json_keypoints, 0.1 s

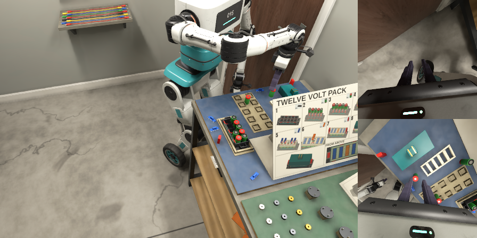R 439 -8 944, -1 -1 -100, 20 -98 1, 32. L 110 331 369, 0 0 -100, 57 -82 0, 30. Base. Camera 689 -947 1672, -45 50 -74, 74 67 0
{"right": {"points": [439.2, -6.2, 1064.4, 433.3, 17.8, 944.2, 443.8, -33.1, 944.7]}, "left": {"points": [109.3, 330.8, 488.8, 123.6, 310.2, 368.9, 95.5, 351.1, 368.8]}, "base": [0.0, 0.0, 0.000]}

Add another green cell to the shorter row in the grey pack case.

{"right": {"points": [439.1, 1.4, 1060.4, 433.8, 26.3, 940.3, 444.3, -24.6, 940.6]}, "left": {"points": [109.3, 330.6, 489.0, 123.6, 310.1, 369.0, 95.5, 351.0, 368.9]}}
